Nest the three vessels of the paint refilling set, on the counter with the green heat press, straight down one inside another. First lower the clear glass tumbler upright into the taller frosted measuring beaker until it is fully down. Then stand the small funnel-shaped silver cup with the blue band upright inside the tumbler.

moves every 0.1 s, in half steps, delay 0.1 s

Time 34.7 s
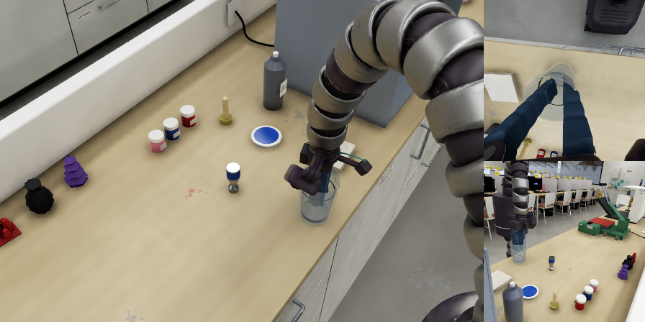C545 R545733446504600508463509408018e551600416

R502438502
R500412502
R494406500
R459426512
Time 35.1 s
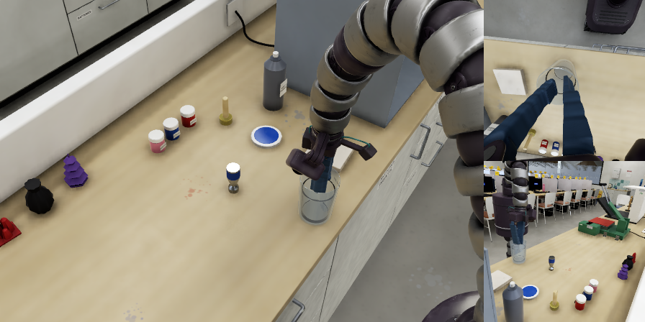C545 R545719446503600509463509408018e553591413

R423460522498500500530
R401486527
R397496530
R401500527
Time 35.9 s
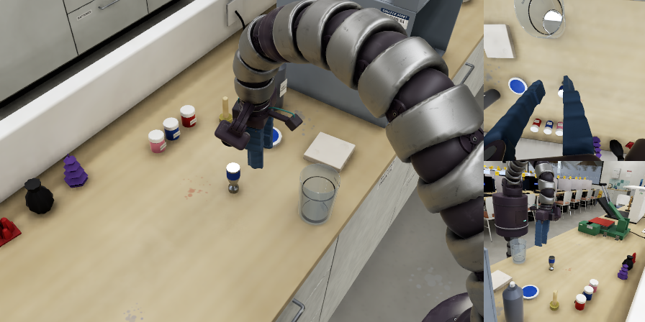C545 R506714459504600507463508408048e528596414

R435536518
R461536512
R482534503
R494516500
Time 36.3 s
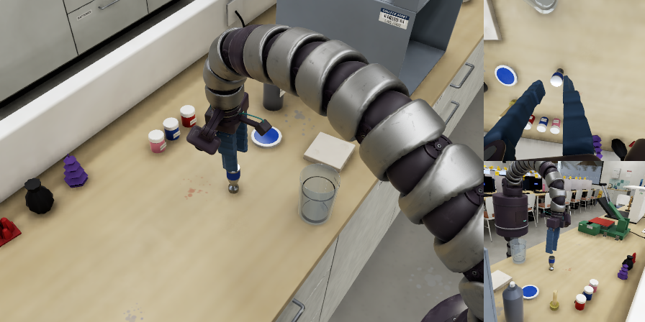C545 R494722463504600507463508408048e518609416

hold
hold
R502498498502500500500
hold
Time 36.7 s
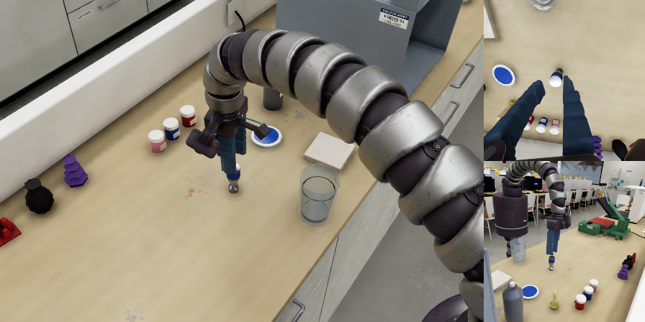C545 R493723463503600508463509408048e518610416

hold
hold
hold
hold
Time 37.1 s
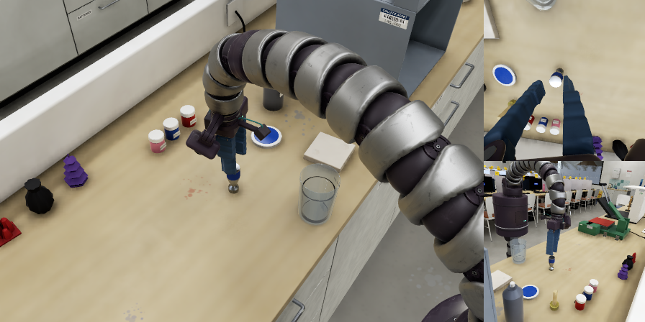C545 R493723463504600509463509408048e518610416

R500496496
hold
hold
hold
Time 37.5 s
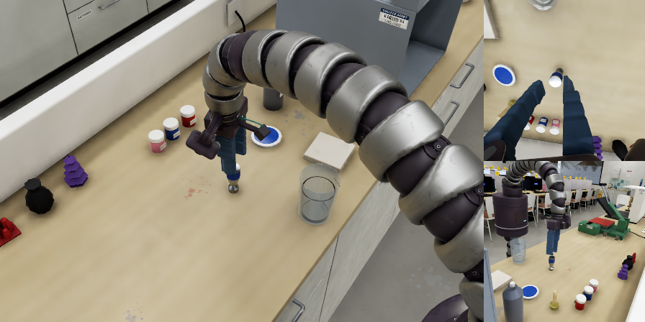C545 R493723463503600509463509408048e518610416

R500514504
R501530510e505538516
R500536508
R502528504
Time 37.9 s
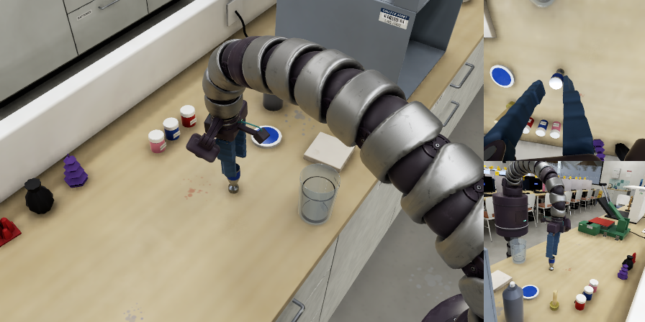C545 R493728465504600509463510408048e518614418

R502522500
R504516500
hold
hold
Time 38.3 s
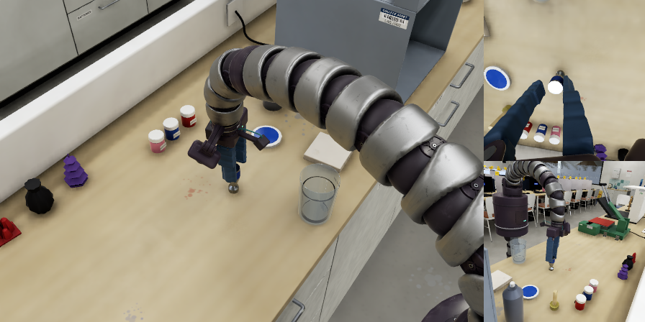C545 R494733465504600508463509408048e518619419

hold
hold
R500498498
hold
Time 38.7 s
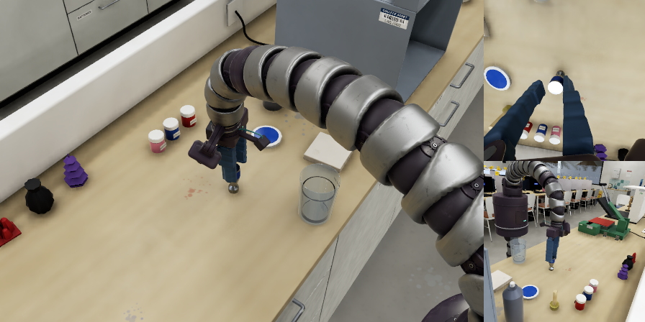C545 R494733465504600509463509408048e518619419

hold
R500496496
hold
hold
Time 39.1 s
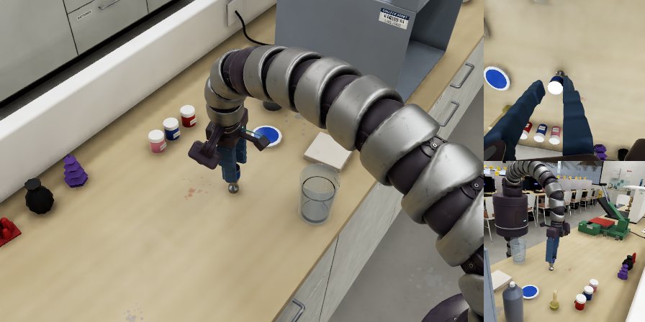C545 R493733465503600509463509408048e518619419

R500498498
hold
R502496500500500500483
R502494502
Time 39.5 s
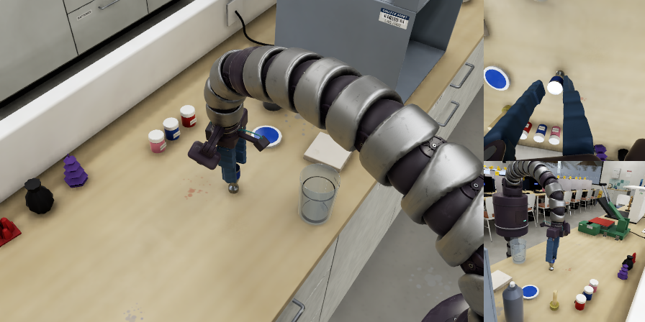C545 R493734465504600509463509408048e518620419

R502496504
hold
hold
R502496498500500500497
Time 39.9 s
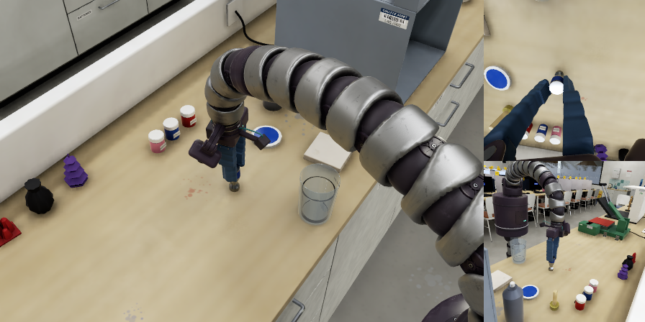C545 R494733466503600508463509408033e518620420

R502496498500500500497
hold
hold
hold
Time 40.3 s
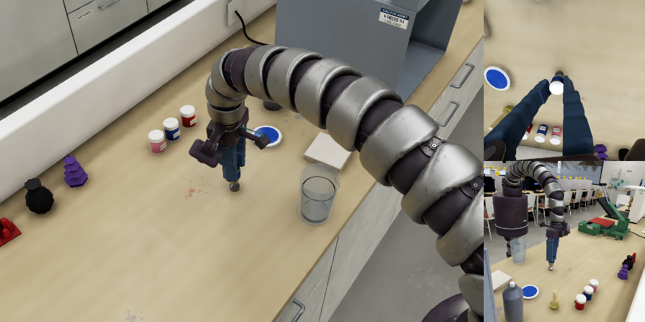C545 R494733466503600508463509408033e519620420

hold
hold
hold
R502474496
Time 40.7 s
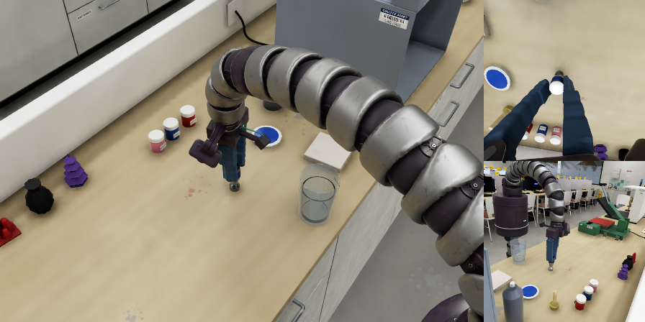C545 R494733466503600508463509408033e519620420

R504448496
R512422493
R521406489
R537398484
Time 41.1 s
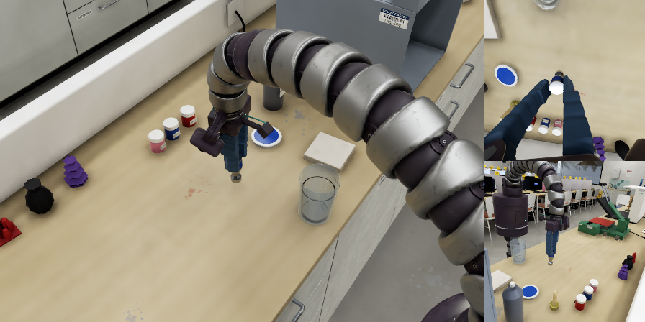C545 R496721465503600509463509408033e520611418

R553404477
R570418470
R580430468
R590444465
